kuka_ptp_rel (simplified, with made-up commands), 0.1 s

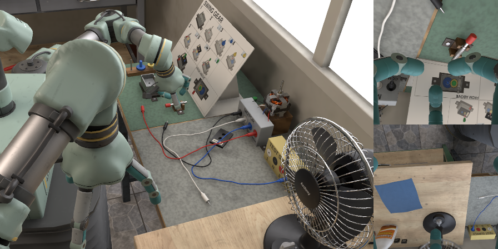R joints 167 54 -116 109 -97 149 105, 258 -300 396, -1 0 -100, 34 94 0, 142, tips 0 -82 147, 71 41 147, -71 41 147. L joints 90 63 -80 128 122 -132 84, 445 357 107, 29 27 -92, -88 45 -15, 33, tips 0 24 133, 21 -12 133, -21 -12 132. Torso joints 302. Camera 314 -678 881, 13 75 -65, 99 -11 7

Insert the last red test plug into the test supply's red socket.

L: PTP_REL {A1 -0.32, A2 3.07, A3 -0.43, A4 0.24, A5 1.20, A6 1.47, A7 1.35}
L: GRIP(32.5)
